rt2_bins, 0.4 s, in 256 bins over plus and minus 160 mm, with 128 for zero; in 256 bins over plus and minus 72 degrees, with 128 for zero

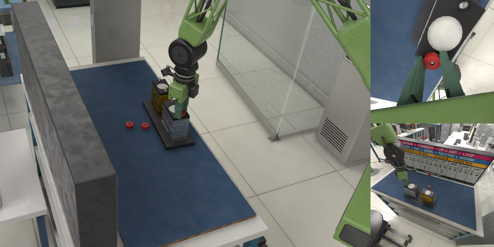R 752 31 131, 1 0 -100, 10 -100 0, 26. Base. Camera 181 993 973, 39 -68 -62, -83 -56 9

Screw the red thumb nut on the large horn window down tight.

0 128 128 128 128 129 66 255 128 128 128
